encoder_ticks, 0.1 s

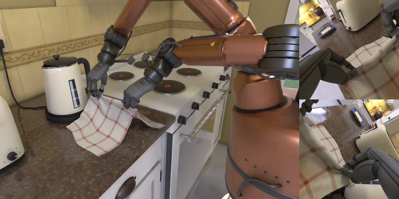R joints 56 22 -28 100 65 48 -127, 227 -620 1024, 1 -6 -100, 100 -4 1, 0, tips 13 37 103, 16 47 106, 3 44 104, -11 40 102. L joints -48 93 57 66 -114 67 119, 239 -475 1024, -9 -38 -92, -98 21 1, 0, tips 13 -34 103, 14 -47 104, 6 -38 53, -8 -37 46. Torso joints 204. Camera 740 -81 1353, -76 -48 -43, -53 85 0
2681,2300,1727,3189,2789,2596,607,0,13,37,103,16,47,106,3,44,104,-11,40,102,1497,3106,2696,2803,752,2814,3402,0,13,-34,103,14,-47,104,6,-38,53,-8,-37,46,204

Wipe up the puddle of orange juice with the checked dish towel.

2661,2240,1706,3203,2733,2601,655,0,15,57,93,17,33,99,4,39,101,-11,40,102,1506,3080,2744,2811,794,2832,3359,0,14,-42,100,15,-39,101,6,-38,53,-8,-37,46,205
